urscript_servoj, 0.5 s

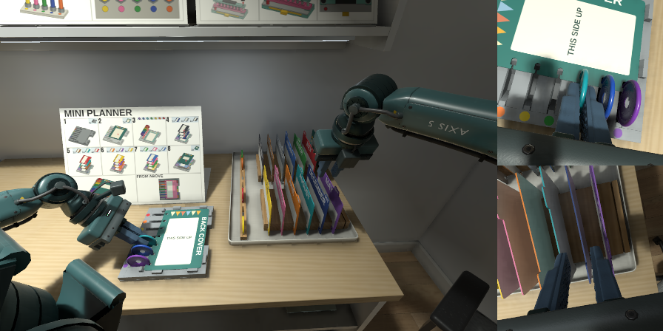R joints 102 5 -96 71 -89 73 38, 556 65 187, 30 16 -94, 50 -87 1, 23. L joints 104 121 -120 117 -69 63 -72, 269 419 41, 31 -51 -80, -86 -51 0, 4. Torso joints 345. Base. Head 28 35. Camera 107 41 490, 72 38 -57, 47 -88 0
servoj([1.7826, 0.0835, -1.6796, 1.2463, -1.5564, 1.2794, 0.6578]) # right
rq_move(203) # right
servoj([1.8235, 2.1115, -2.0890, 2.0415, -1.2080, 1.0947, -1.2620]) # left
rq_move(246) # left
set_torso([0.345])
set_base([0.000, 0.000, 0.0000])
set_head([0.4881, 0.6121])

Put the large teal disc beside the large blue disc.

servoj([1.7802, 0.0760, -1.6796, 1.2317, -1.5542, 1.2812, 0.6502]) # right
servoj([1.8413, 2.0925, -2.1483, 2.0265, -1.2247, 1.0549, -1.2714]) # left
rq_move(255) # left
set_head([0.4857, 0.6133])
